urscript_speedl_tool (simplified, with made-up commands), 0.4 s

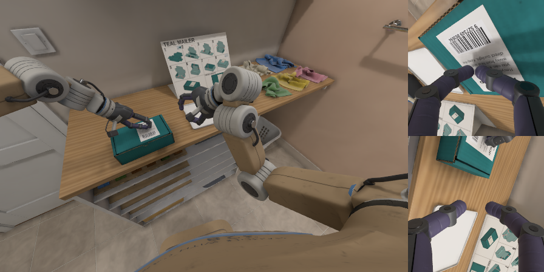R -63 303 371, -59 67 45, -53 -74 41, 22, tips 0 -20 146, 0 19 147. L -235 396 395, 44 84 33, -89 45 6, 0, tips 0 7 144, 0 -10 146. Base. Camera 482, 0 76 65, 100 0 0

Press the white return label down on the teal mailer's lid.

right: speedl(in_tool([0.000, -0.001, -0.001, 0.00, 0.00, 0.00]), a=5)
right: rq_move(211)
right: set_thumb([0.000, 0.000, 0.000])
right: set_index([0.000, 0.000, 0.000])
left: speedl(in_tool([0.006, 0.006, 0.011, 0.00, 0.00, 0.00]), a=5)
left: rq_move(239)
left: set_thumb([0.000, 0.011, 0.005])
left: set_index([0.000, 0.000, 0.000])
set_base([0.000, 0.000, 0.000])
